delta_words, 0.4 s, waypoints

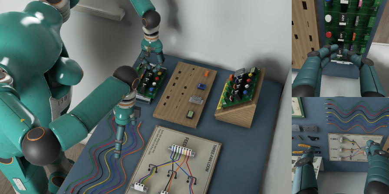R -13 1096 1004, 0 100 0, 24 0 97, 126, tips 0 -75 146, 12 74 147, -12 74 147. L 89 1289 1582, 7 100 -3, -95 8 30, 8, tips 0 12 144, 12 -13 146, -12 -14 146. Base. Camera 1357, 3 68 73, 100 -5 0

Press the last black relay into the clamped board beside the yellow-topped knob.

L down 2 ccw 1 close 8t500467480i500530484m500530484 B500500500
